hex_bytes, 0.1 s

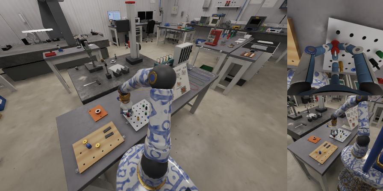R -125 633 467, 0 100 1, 93 0 36, 17, tips 0 -16 146, 14 8 145, -14 8 145. Base. Camera 685, 0 68 73, 100 0 0

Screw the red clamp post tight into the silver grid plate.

8008008008077FF858CD2800800800800800800800800800800800800
